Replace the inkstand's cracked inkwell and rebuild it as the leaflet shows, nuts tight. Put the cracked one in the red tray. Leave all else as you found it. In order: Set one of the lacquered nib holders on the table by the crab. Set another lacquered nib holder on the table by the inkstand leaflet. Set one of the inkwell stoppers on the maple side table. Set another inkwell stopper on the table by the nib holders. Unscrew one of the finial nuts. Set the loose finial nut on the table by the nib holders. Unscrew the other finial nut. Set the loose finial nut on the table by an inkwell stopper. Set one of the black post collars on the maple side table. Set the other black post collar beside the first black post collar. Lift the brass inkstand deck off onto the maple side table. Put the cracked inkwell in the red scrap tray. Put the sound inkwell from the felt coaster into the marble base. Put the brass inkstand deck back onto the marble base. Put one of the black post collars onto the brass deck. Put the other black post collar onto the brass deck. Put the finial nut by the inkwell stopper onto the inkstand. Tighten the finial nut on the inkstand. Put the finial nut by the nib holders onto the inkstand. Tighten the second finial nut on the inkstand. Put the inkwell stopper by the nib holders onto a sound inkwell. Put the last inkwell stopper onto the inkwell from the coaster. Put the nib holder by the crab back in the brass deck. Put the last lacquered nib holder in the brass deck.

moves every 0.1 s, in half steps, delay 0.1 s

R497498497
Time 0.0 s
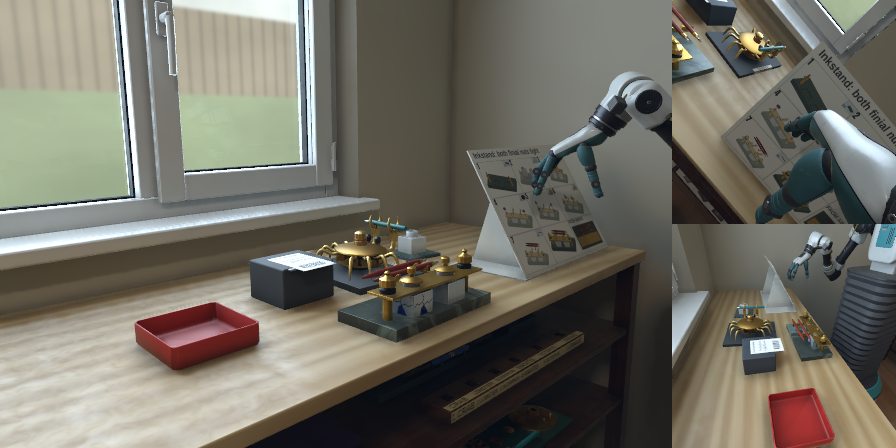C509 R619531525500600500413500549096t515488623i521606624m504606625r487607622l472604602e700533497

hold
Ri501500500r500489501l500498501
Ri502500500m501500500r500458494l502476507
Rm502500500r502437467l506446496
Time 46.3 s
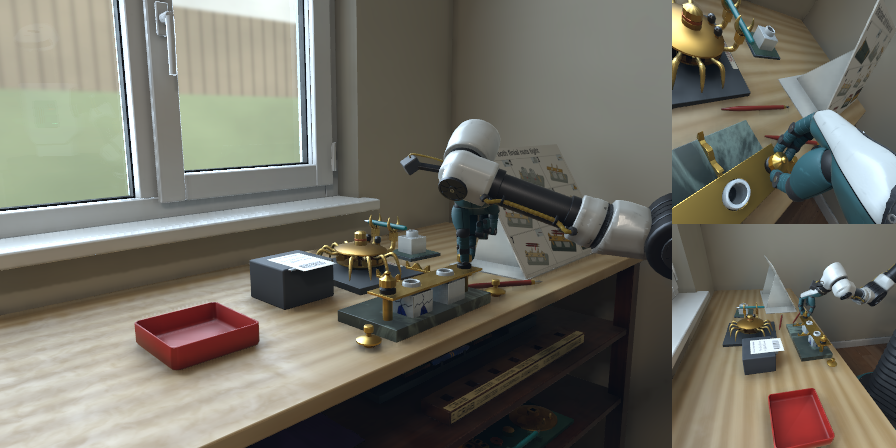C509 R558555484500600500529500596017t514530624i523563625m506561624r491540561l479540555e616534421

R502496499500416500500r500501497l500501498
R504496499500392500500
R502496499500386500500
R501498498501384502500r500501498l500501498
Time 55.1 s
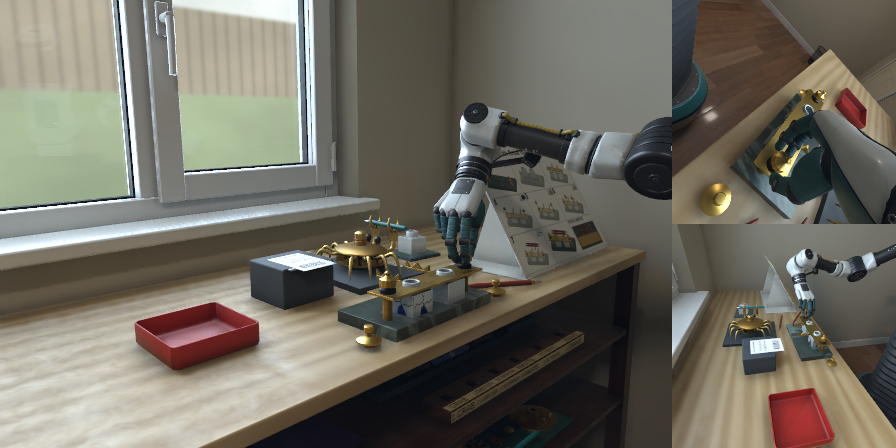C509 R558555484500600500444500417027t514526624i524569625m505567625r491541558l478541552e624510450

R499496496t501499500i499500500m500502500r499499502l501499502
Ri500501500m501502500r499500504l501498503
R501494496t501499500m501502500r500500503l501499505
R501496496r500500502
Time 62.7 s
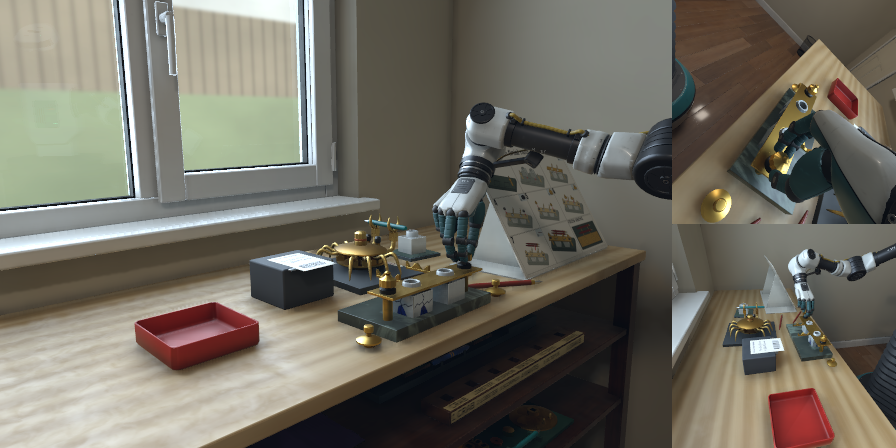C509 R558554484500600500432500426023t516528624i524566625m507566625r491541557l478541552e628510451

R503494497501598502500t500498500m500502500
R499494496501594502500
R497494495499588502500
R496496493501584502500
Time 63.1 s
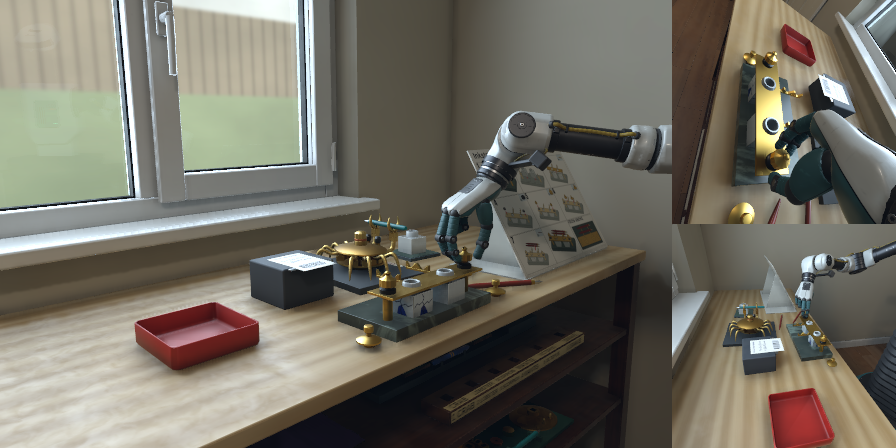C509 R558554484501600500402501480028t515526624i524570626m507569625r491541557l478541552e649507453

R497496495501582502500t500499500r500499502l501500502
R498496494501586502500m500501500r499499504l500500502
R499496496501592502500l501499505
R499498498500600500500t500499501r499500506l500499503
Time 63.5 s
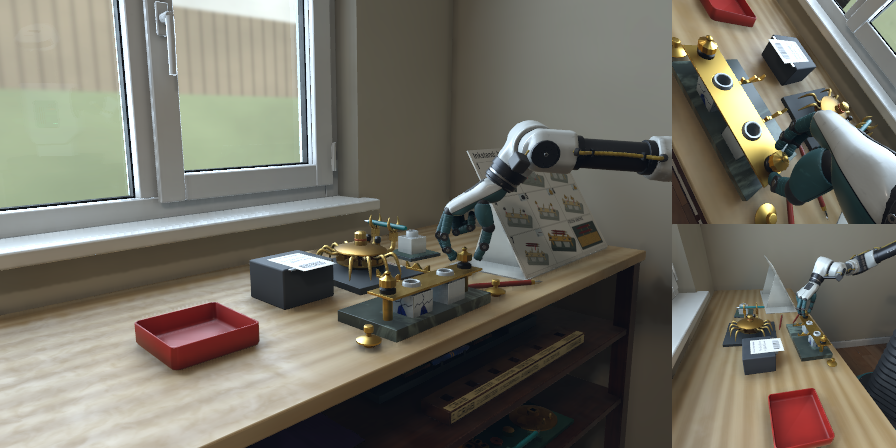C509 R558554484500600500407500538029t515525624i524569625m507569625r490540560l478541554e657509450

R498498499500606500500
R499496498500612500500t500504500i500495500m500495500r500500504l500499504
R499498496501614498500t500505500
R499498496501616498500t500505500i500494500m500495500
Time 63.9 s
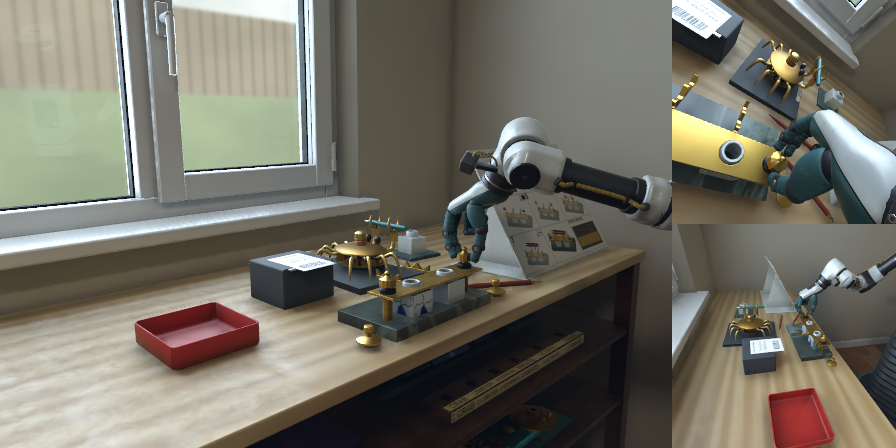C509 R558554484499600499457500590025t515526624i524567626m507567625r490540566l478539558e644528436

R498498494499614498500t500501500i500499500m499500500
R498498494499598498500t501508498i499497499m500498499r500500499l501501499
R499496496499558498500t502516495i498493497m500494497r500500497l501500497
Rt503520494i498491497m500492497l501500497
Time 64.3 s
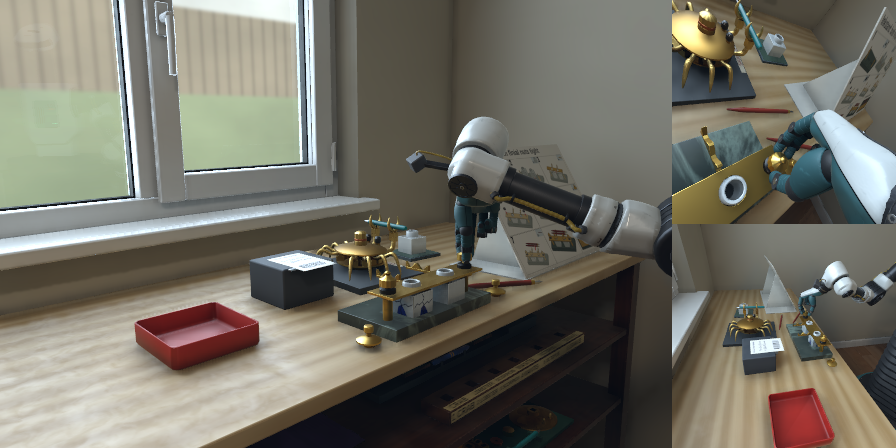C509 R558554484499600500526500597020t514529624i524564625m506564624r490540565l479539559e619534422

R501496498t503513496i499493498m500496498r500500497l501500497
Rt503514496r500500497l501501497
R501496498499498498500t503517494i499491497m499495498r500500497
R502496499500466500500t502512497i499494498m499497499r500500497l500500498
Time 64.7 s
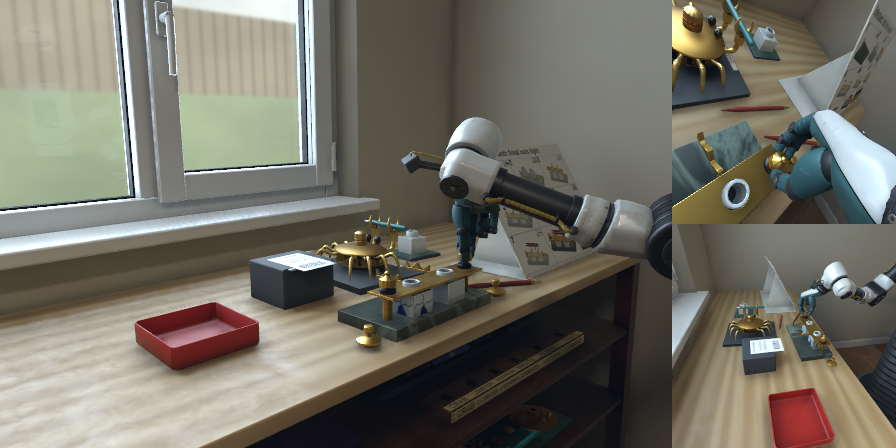C509 R558554484500600500529500596018t514530624i524564625m507563624r490540561l479540555e616534421

R502496499500424500500i499493498r500501497l500500498
R502496499500394500500t502514496m500496499l500500498
R502496499500386500500t502517494i499492497m500495498r500501498l500501498
R501496498500384500500t501518494i498491497
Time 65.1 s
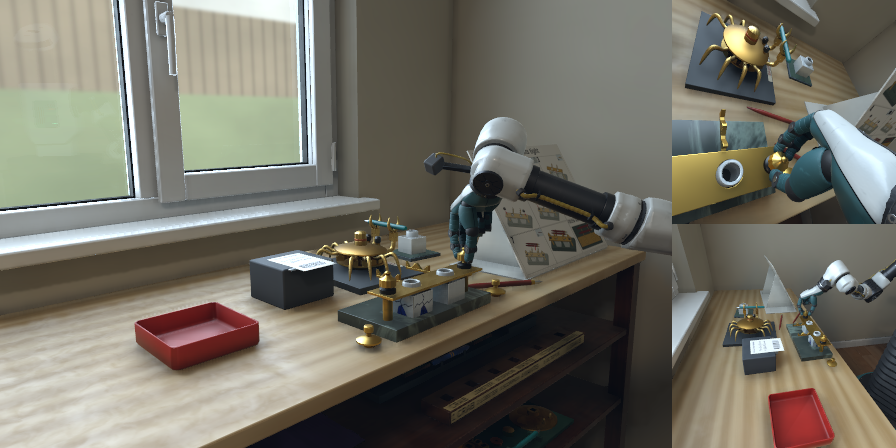C509 R558554484500600500478500598018t515530624i524563625m506562624r490541558l479540553e629534426

R501496498501384502500r500501499l500501499
R499496496501386502500l500501499
R501496496498392501500t500517494r499501499
R501496496498402501500t499516495r499501499
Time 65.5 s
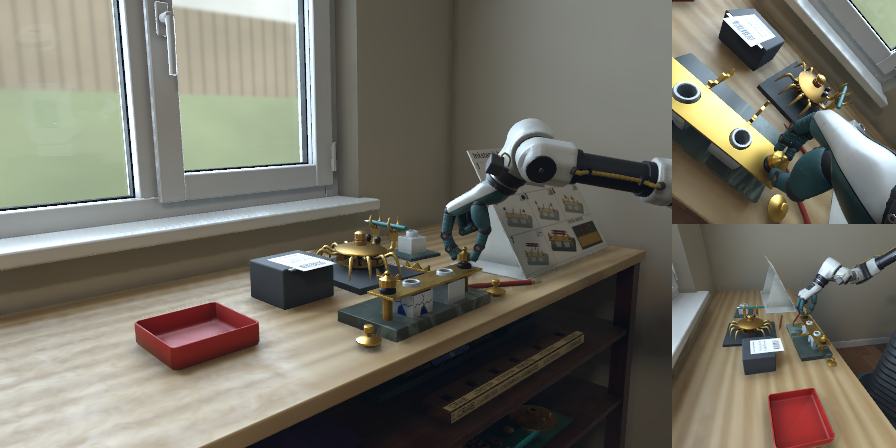C509 R558554484501600501416500555017t516531623i524564625m506562624r490541557l478541551e652520443

R499494496498410501500
R501496496499416502500
R501496498498418501500
R501496498500416500500
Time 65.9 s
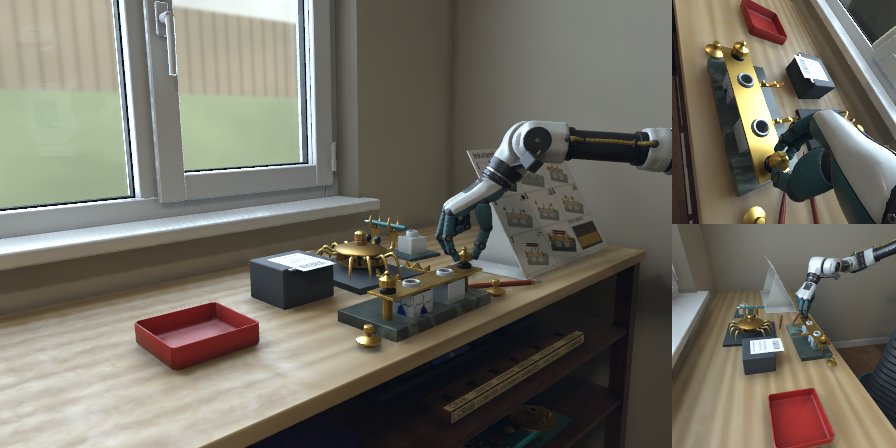C509 R558554484500600500400500497017t514531623i524564625m505563624r490542556l478541551e655506453

R501496498500410500500
R501496498500404500500t501509497i499493498m500496498
R501496498500400500500t500501500i500499500m500499500
R501496496500426500500t500498500i500502500m500502500
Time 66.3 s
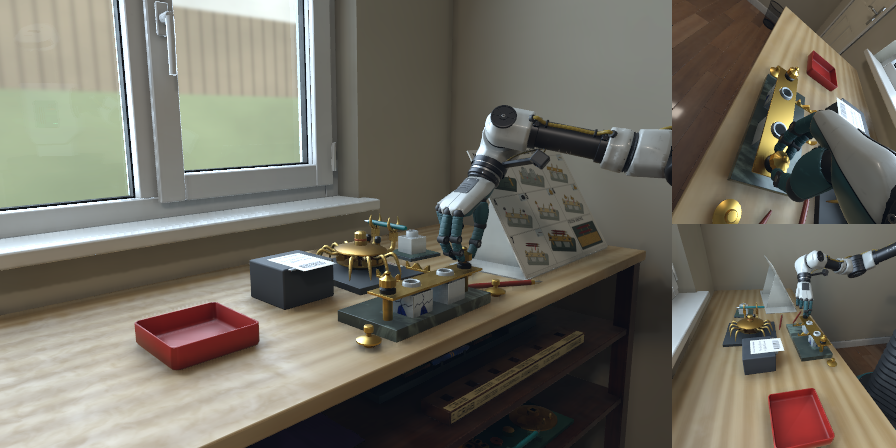C509 R558554484500600500420500440018t514531623i524565625m505564624r490542556l478541551e640509452

R503496495500498500500t500496500i500504500m500504500
R503496497499564498500
R508496498499596498500i500502500m500501500
R503494497500596500500t500498500m500501501r500498503l500499501
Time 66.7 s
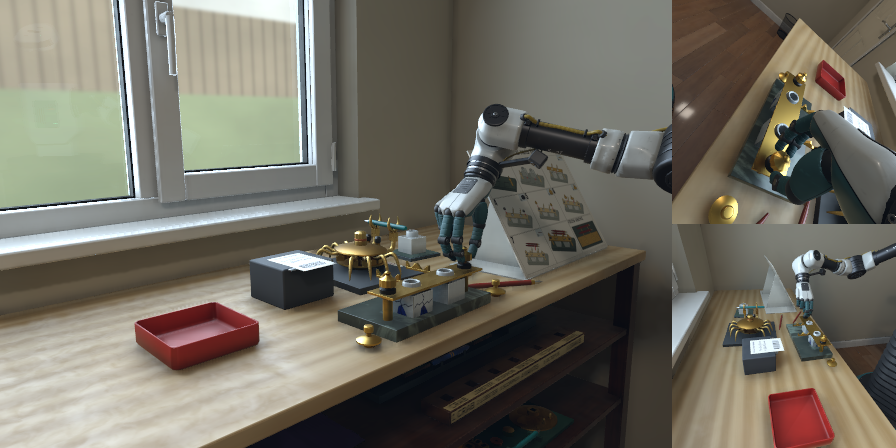C509 R558554484501600500417501444026t514527623i524569625m505567624r490542556l478541551e636510452

R499496496501590502500m501501501r501497503l501497503
R497496495501584504500
R497496495501584502500t501499501r500500502l500500502
R498496494501584502500t501499501i500501500m500501500r500500502l500500502
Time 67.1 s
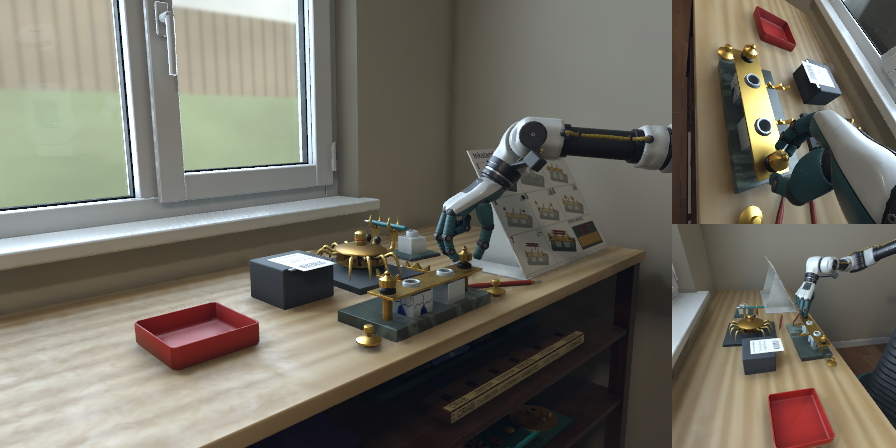C509 R558554484500600500400500502028t514525623i524569625m506568625r491539559l479539554e654506453

R499496496501590502500r500501504l500501504
R499496496502596499500t500499500
R499496498502604499500t500499500r500501503l500500503
R499496496502610499500t500504500i500497500m500497500r500500503l501499503
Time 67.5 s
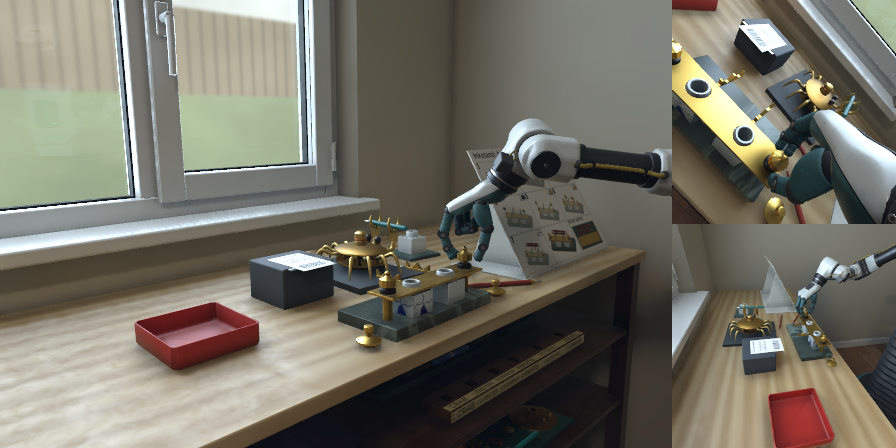C509 R558554484500600500420500560030t515524624i524570625m506569625r490540563l478540557e655515446

R499498496500614500500i500496500m500496500
R499498496499614498500t500505500i500496500m500496500
R499498496499614498500t500504500i500496500m500496500
R499498496499608498500t501501500i500501500m500501500
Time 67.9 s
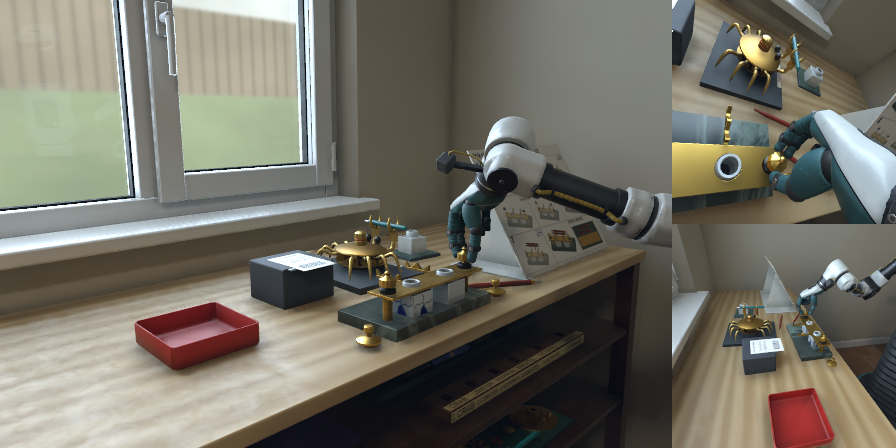C509 R558554484499600500484500599023t514527625i524566625m506565625r490540566l479539560e634533429

R499498496501546498500t502507498i500498499m500498499r500500499l500501499
R499496498501462498500t503515495i499495498m500495497r500500497l500500497
R504496499501404498500t503521493i499491498m500491497
R504494499500386500500r500500497l501500497
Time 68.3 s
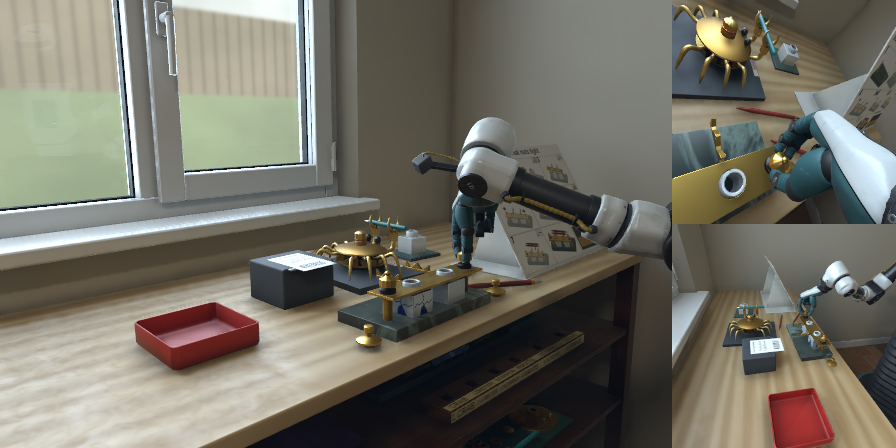C509 R558554484500600500498500600019t516530624i524564624m506563624r491540564l479539558e623535423

R502496499500382500500t500520494i499492498r500500497l501501497
R499496498500384500500
R499496498500388500500r499500497l500500498
R501496498500392500500l500500498
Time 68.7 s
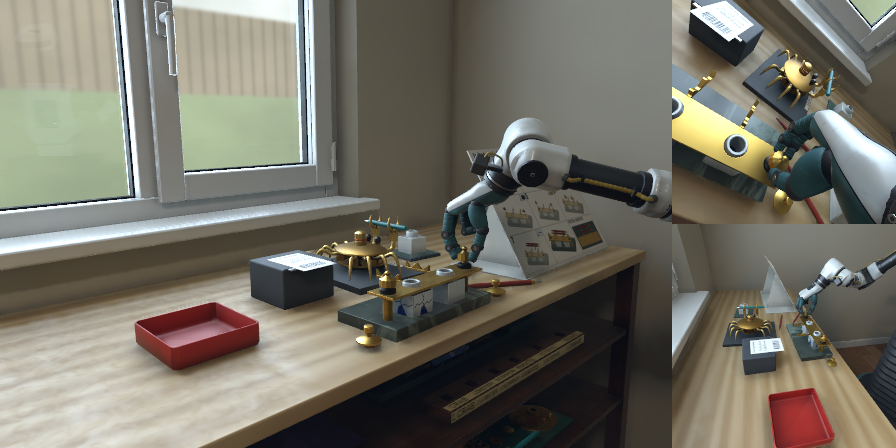C509 R558554484500600500428500569018t516531624i524564625m506563624r491540561l479540555e648525439

R501496498498402501500r500501497l500500498
R499496498498410501500
R499496498498414501500t500517494r500501498l500501498
R499496498500418500500
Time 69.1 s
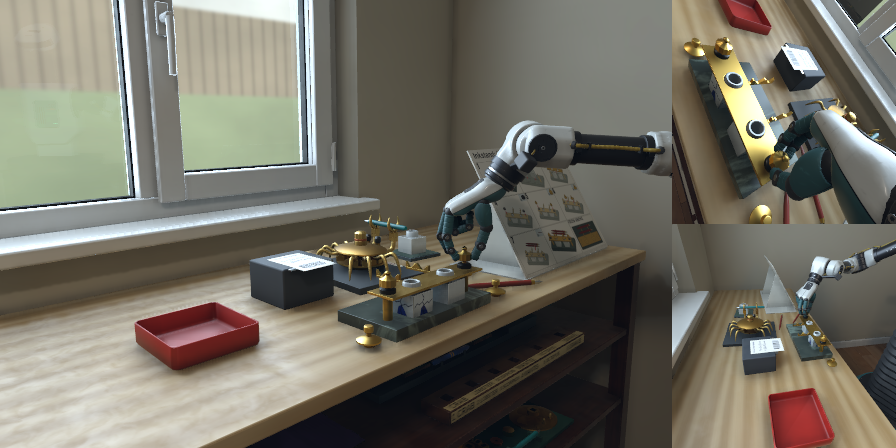C509 R558554484501600500401501511018t516531624i524564625m506564625r490541557l479540552e656507452

R501496498500416500500
R501496498500410500500t500517494i498491497r499502499l500501499
R501496498498404501500t500511497i499494498m500494498r500501500l500501500
R501496498500398500500t500502500i500499500m500499500r500499500l500500501
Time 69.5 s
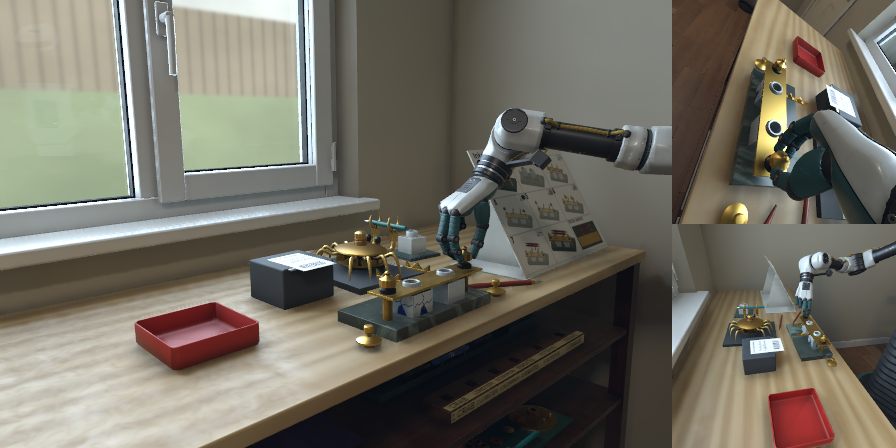C509 R558554484500600500411501454018t515532624i524565625m506564625r490542556l478541551e646508453

R501496496500426500500t501498500i500502500m500501500l500499501
R501496496500498500500t500496500i500504500m500504500
R503498497501566498500t500497500i500504500m500504500
R508496498502596499500i500502500
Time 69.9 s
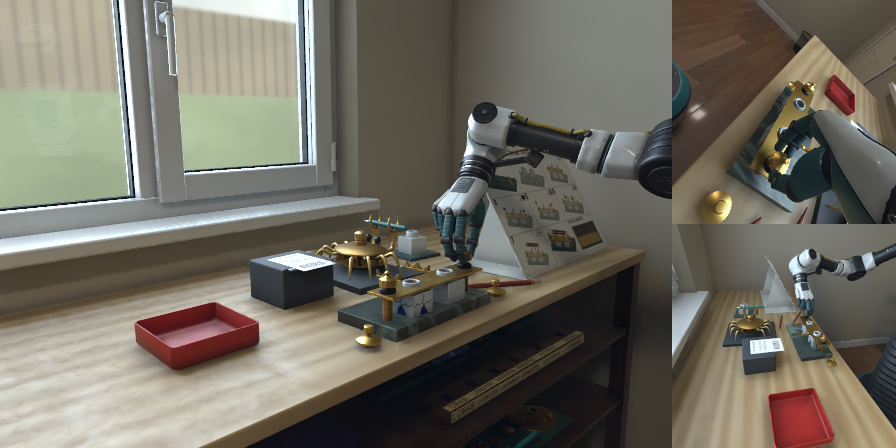C509 R557554484500600500428500431025t515528624i524568625m506567625r490541557l478540552e630510451

R503494497501598502500t500498500r500500502l501499502
R499494496501592502500t500498500m500501500r500501505l501499504
R497496495501584502500t500498500
R497496495501580502500r500499504
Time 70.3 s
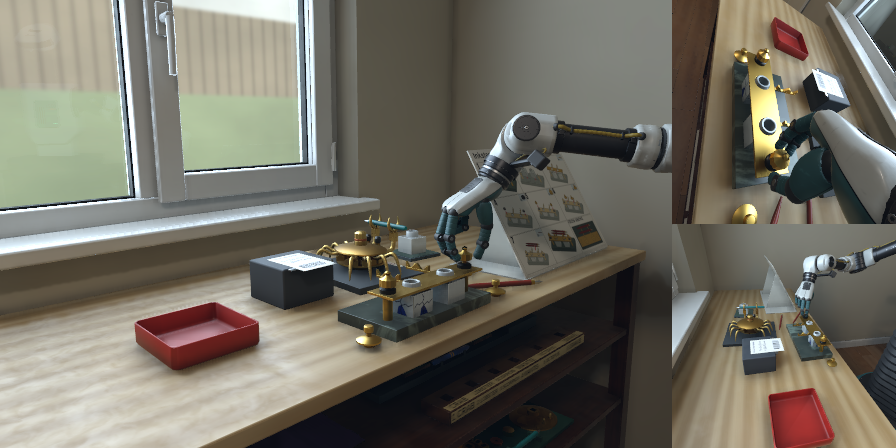C509 R558554484501600500401501488029t515525624i524569625m506569625r490541560l479539555e651506453

R498496494501582502500i500501500r500499503l500500502
R499496496501588502500t500499500r500499503
R499496496501596502500l500500502
R499496498500604500500r500500502
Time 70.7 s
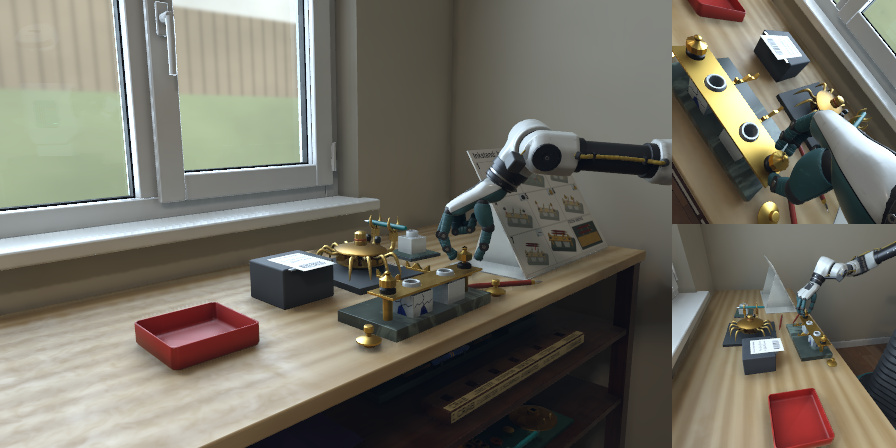C509 R558554484500600500411500545030t515524624i524570625m506569625r490540564l478539557e657511449

R499498496500610500500t500503500i500498500m500497500l501500502
R499498496500614500500t500505500i500496500m500495500
R499498496501616498500
R499498496501614496500t500504500i500496500m500496500
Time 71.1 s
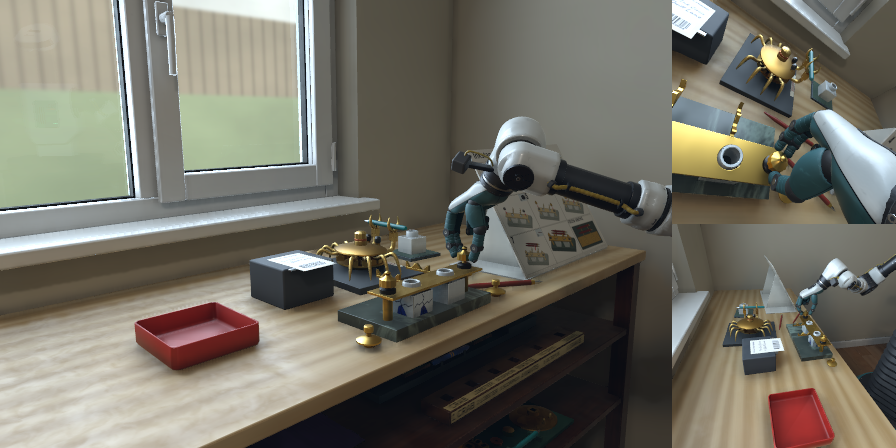C509 R558554484499600499465500594024t515527624i524567625m506566625r490540566l479539559e641530433

R498498494499610498500t500499500i500496500
R499498496499544498500t501502499i499500500m500499500
R499496498499462498500t501510497i499498499m500497498r500500499l500500499
R504496499501402498500t502518495i499494498m500493497r500500497l500500497
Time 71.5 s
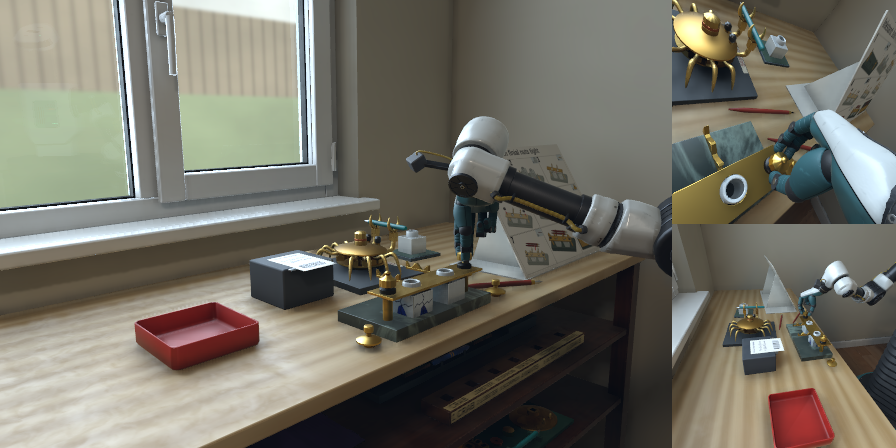C509 R557554484499600500514500599021t515528624i524565625m506563625r490540566l479539559e619534422

R504496499502386499500t502521493i499492497m500491496
R501496498500384500500t501520494i499492498r500500497l501500497
R499494498500386500500i499491498r500500497
R499494496498388501500t499519494r500500497l501501498
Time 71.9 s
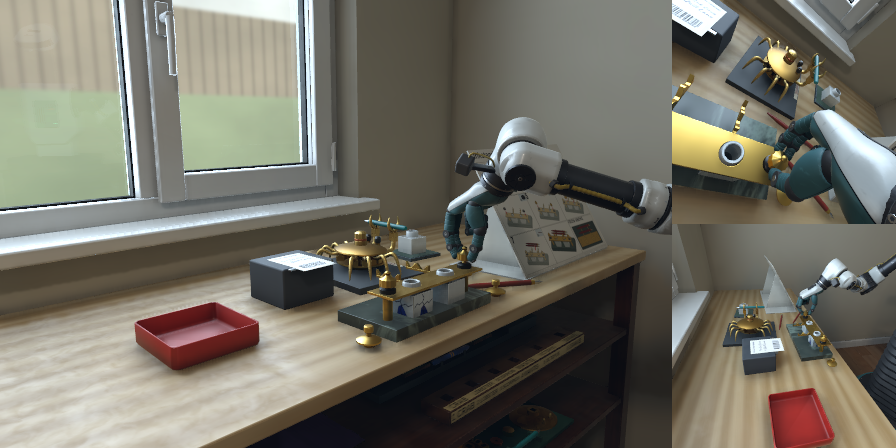C509 R558554484501600500443500582018t517530624i524565625m507562624r490540562l479539556e642530434

R499496496498392501500i498490497m499492497r500500497l500500498
R499496496498400501500r500500497l500500498
R499496496499410502500
R501496496499416502500r499501498l500501498
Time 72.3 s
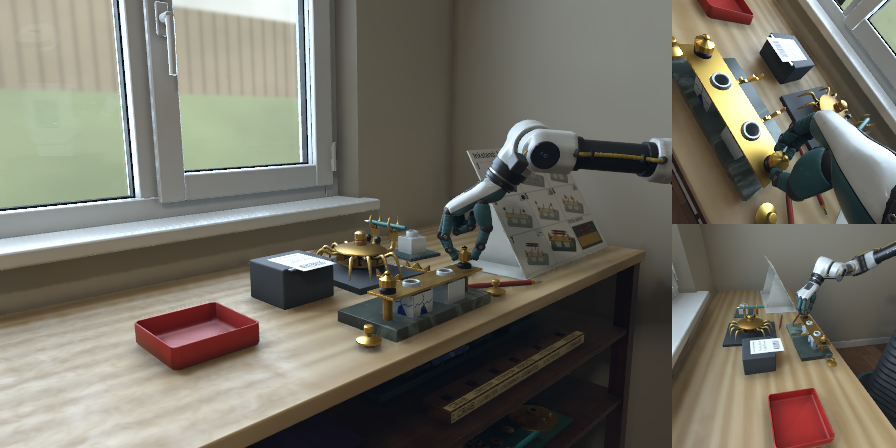C509 R558554484501600500403501525018t516531624i524565625m506563625r491540559l479540553e656510450

R501496498498418501500
R501496498500416500500
R501496498500410500500t500517494m500490496r500502499l500501499
R501496498500404500500t500510497i499494498m500494498r500501500
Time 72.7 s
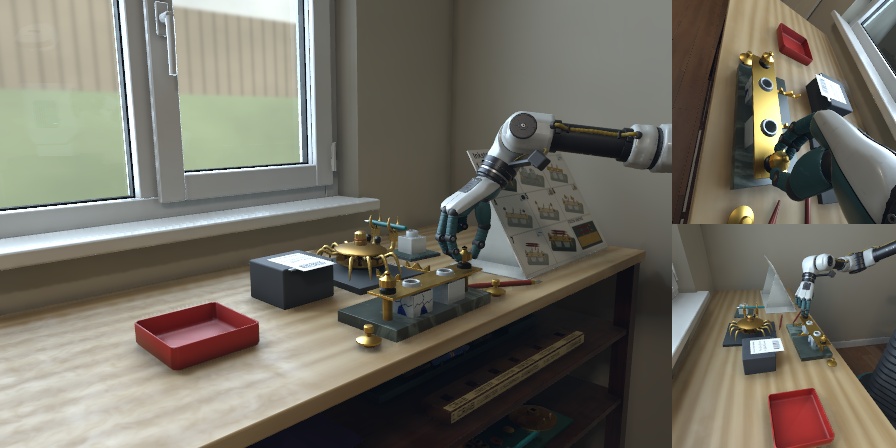C509 R558554484500600501405500468017t515531624i524565625m506563625r490541557l479541552e650507453

R501496498499400498500t500502500i500499500m500499500r500499500l500500501
R501496496500412500500t500498500i500502500m500502500l500499501
R500496494500446500500t500496500i500504500m500504500
R503496495i500504500
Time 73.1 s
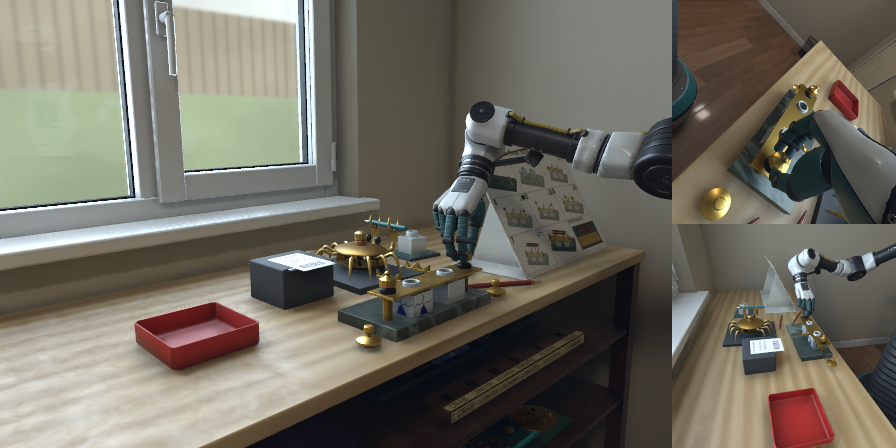C509 R557554484499600500441500419022t515529624i524566625m505565625r490540557l478541552e628510451

Rt500498500i500502500
Rm500502500r500500501
Rt500498500r500500502l501499504
Rm501502500r500501505l501499503
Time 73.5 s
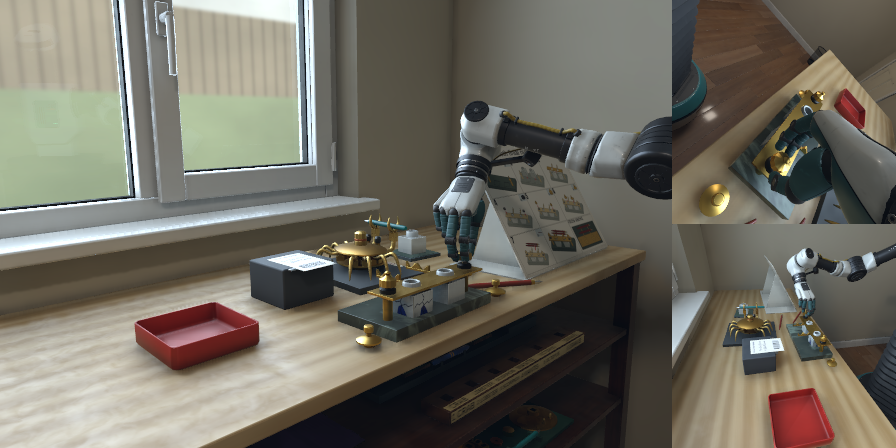C509 R558554484500600500444500417027t515526624i524569625m505568625r490540558l478540552e624510450

R501496498t500498500i500501500r500500504
Rl500500502
R503496497500500500500r500500502
R503496497r500500502l500500502
Rr500500502
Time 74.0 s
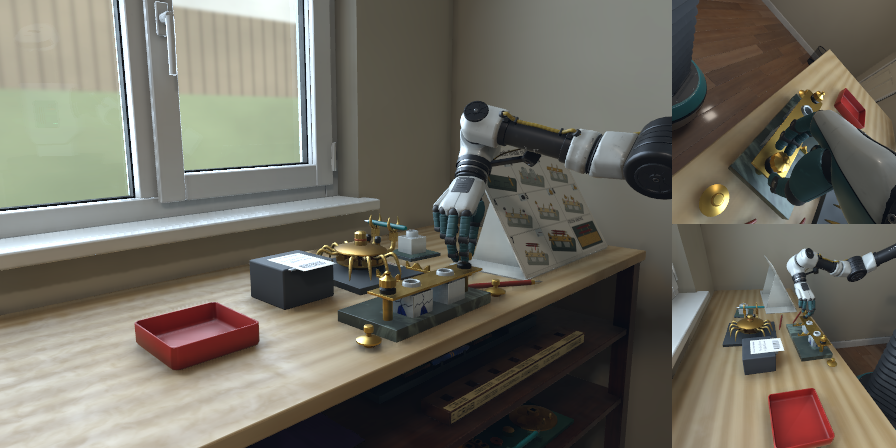C509 R558554484500600500444500417030t515524624i524570625m506570625r490540563l478539557e624510450

Rr500500502l500500502
R501496498500502500500r500500502
R501496498500532500500l501500502
R502496499500572500500r500500501
R504496499500594500500
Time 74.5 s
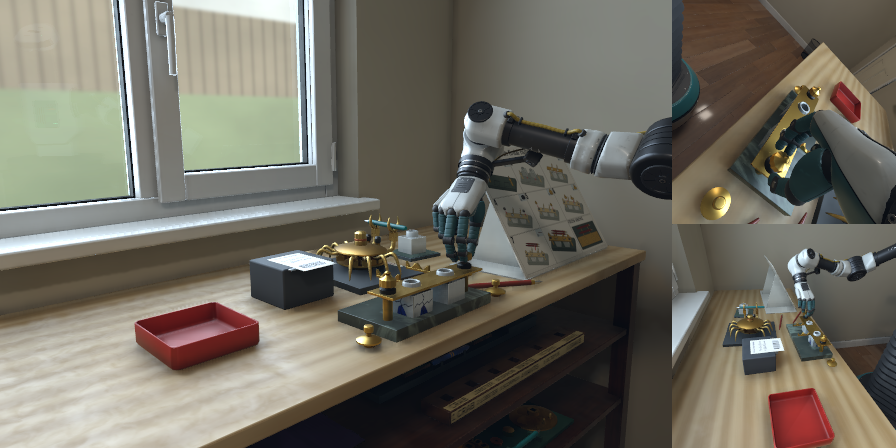C509 R558554484500600500433500425030t515524624i524570625m506570625r490540566l479539559e627510450

R503494497501596502500
R500496494501590502500
R498496494501586502500
R497496495501582502500
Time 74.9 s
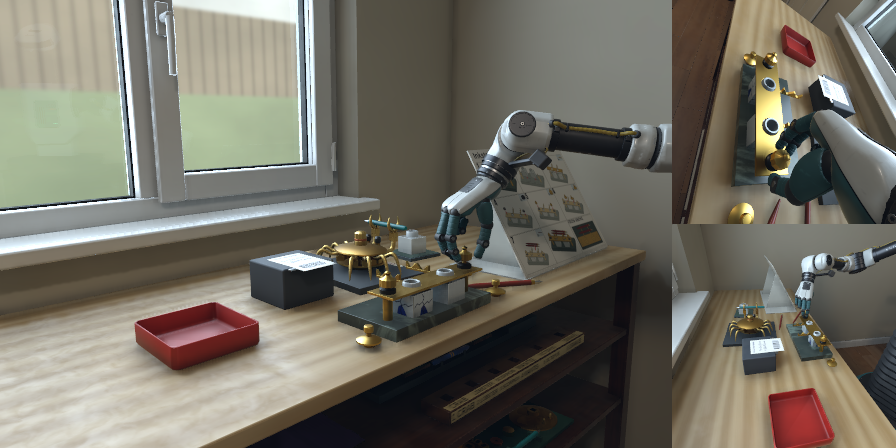C509 R558554484501600500402501480031t515524624i524570625m506570625r490540566l479539560e650507453

R497496497501582502500
R499496496501584502500
R499496496501592502500
R499498496500598500500
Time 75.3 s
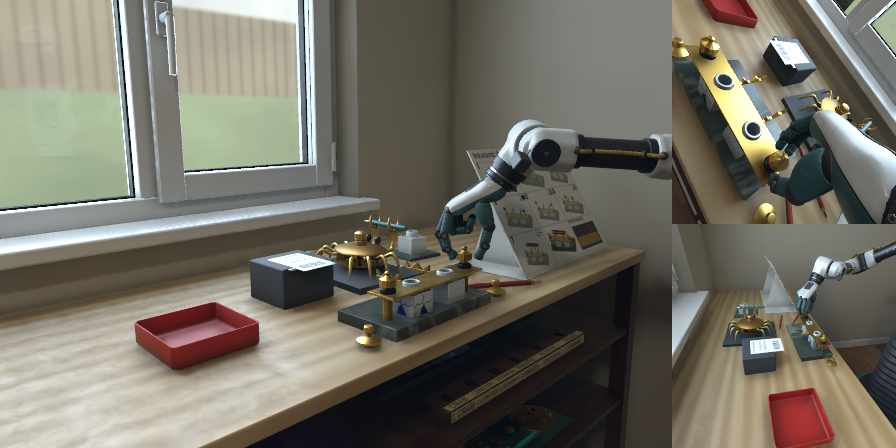C509 R558554484500600500407500536031t515524624i524570625m506570625r490540566l479539560e657508451

R499498498500606500500
R499498498500612500500t500503500i500496500m500495500
R499498498499616498500
R499498496499616498500t500503500i500496500m500495500
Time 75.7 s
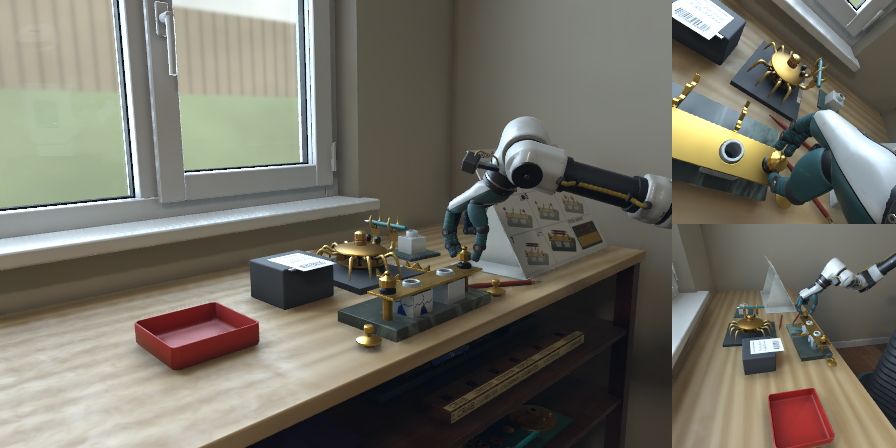C509 R558554484499600500454500589027t515526624i524568625m506567625r490540566l479539560e645528436

R498498494499614498500t500503500i500496500m500496500
R498498494501588496500t500498500i500498500m499500500
R499498496501508496500t501504499m500498499r500500499l500500499
R501498498499430498500t501513497i499495499m500495498r500500497l500500497
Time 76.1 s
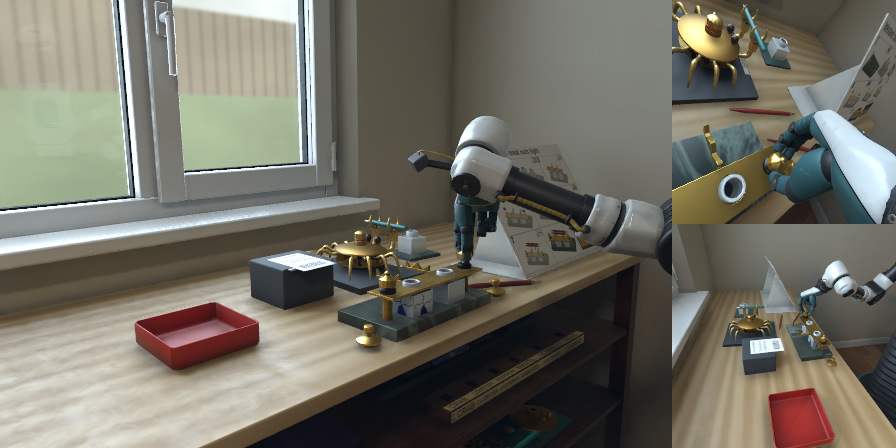C509 R558554484499600500519500598023t515526624i524565625m506564625r490540566l479539560e620535423

R506496498500386500500t502521494i498490497m500490496
R503496497500376500500i499491497r500500497l501500497
R501496498500376500500t500520494i499490497m500492497r500500497
R499496496500380500500t497519494i499489497r500500497l501501498
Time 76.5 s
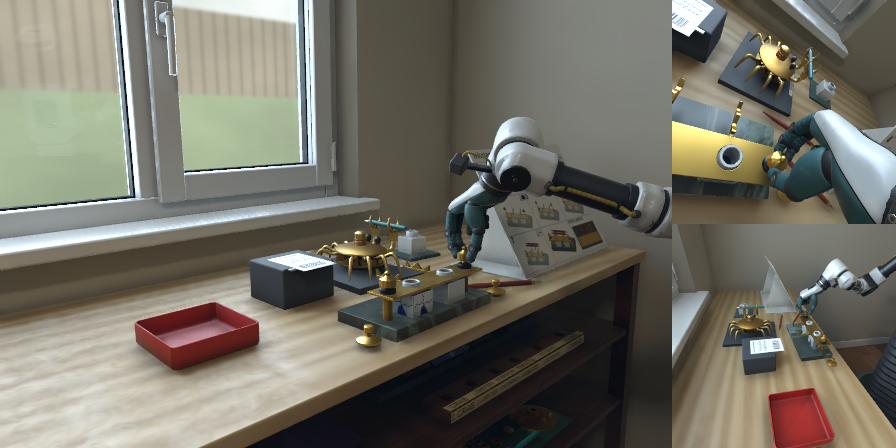C509 R558554484500600500449500586017t520530624i524564625m506560624r490540562l479539556e640531432

R498496494498390501500t494519494m500494498r500500497l500500498
R496494491498400501500i498486496m500496499r500500497l500500498
R495494489498410501500
R495494489498414501500t502513496i498486496m500499500r500501498l500501498
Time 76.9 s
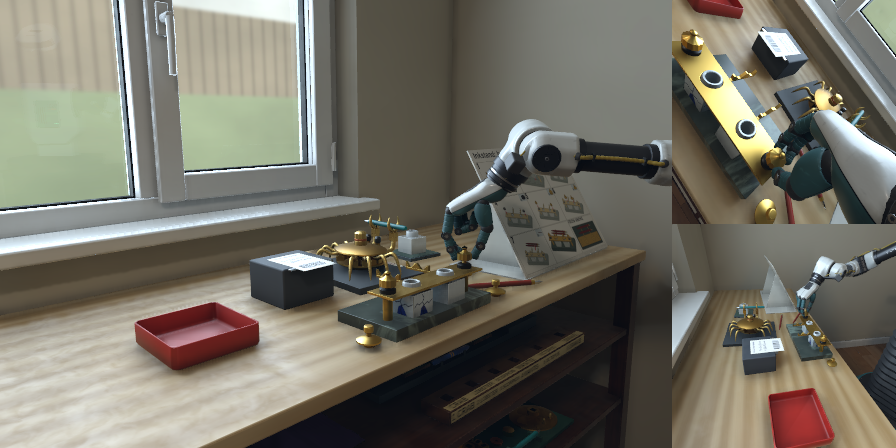C509 R559554485501600501405501531011t512535623i524567626m506555623r490540559l479540553e657511449

R496492486497432503500t504508498i499488497m500502501
R498490484497460503500t503506499i499489497m500504502
R500490485t502505499i499490498m501505503r499501499l500501499
R500490485t501503499i499492498m501506502
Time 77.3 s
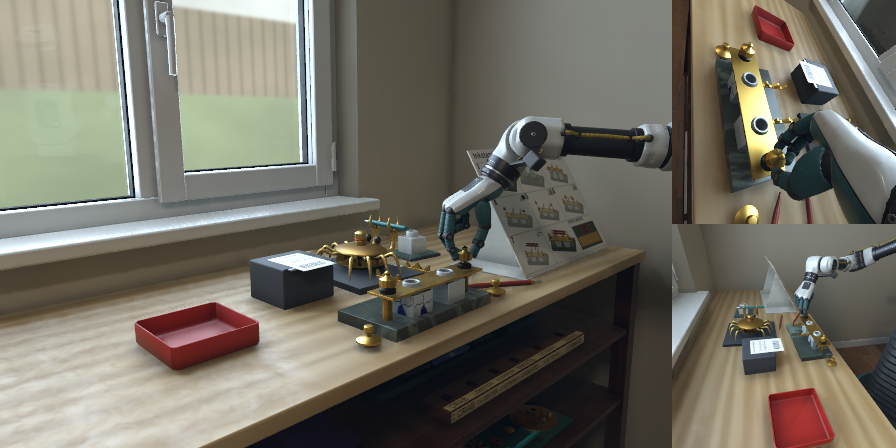C509 R558554485500600501400500494014t514532624i524566626m505556624r490541557l479541552e655505454

R501490487t501502500i499493498r500502500l500501500
Rt501501500r500501501l500500501
Rm500498500r500500502l501499502
Rt503504499m500496499r500499502l501499502
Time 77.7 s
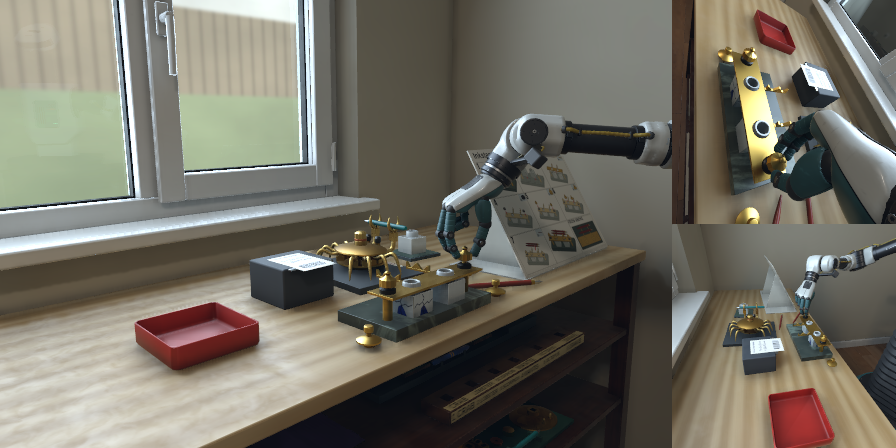C509 R558553484500600500400500493019t513529624i524565626m506563626r490542557l478542552e655504454

Rt503505499i499494499
R503492495
R503478495t503506498i499493498m500496498
R506464500500502500500t503506499i500494498r500501499
R516472523500506500500t501503499i500495498
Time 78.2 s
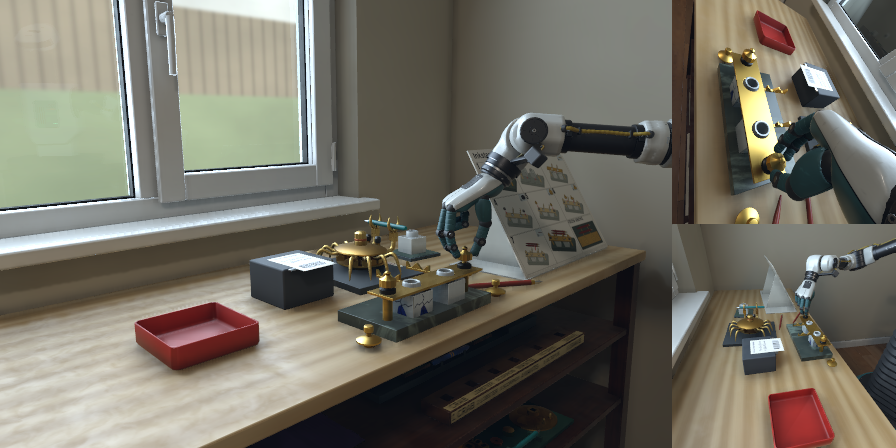C509 R558552484500600500400500493018t515530624i524564626m506562626r490541559l479541554e655503454

R528496551500512500500t499498501i501503501m500503500r500500504l500499504
R536524575500516500500t499497501
R533532570500516500500
R521520540r500500502l500500502
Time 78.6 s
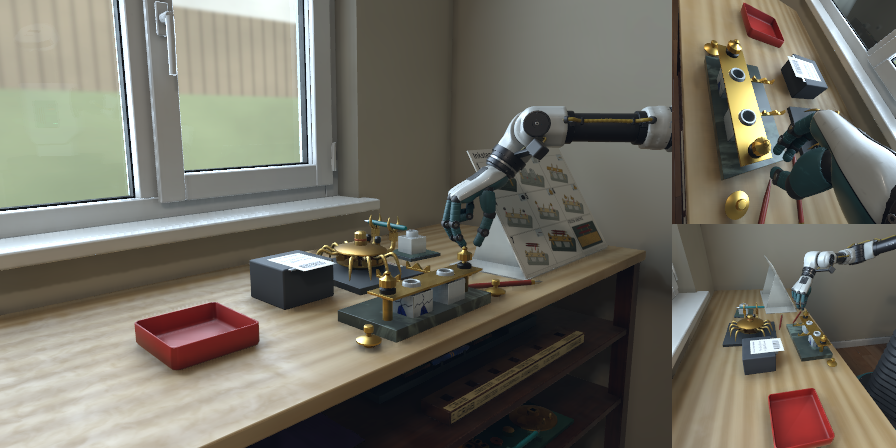C509 R562550493500600500400500500015t515532624i524562625m506562625r490542562l479540557e657497457

Rr500500502l500500502
hold
Rt500497500i500503500m500502500r500499501
R501488498500504500500t500492500i500507500m500507500r500499501
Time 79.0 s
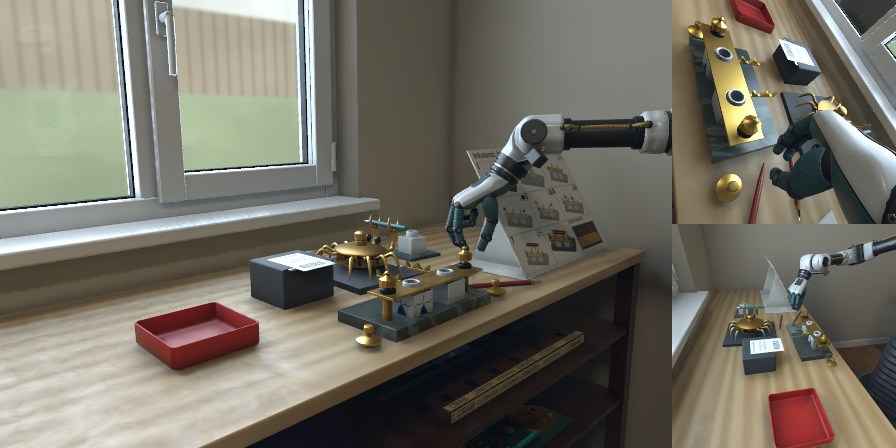C509 R565553498500600500400500504016t515532624i524562625m506563625r490542565l478540559e657497457

R499476496500512500500
R498472492500522500500
R496478486500532500500
R495484483500538500500
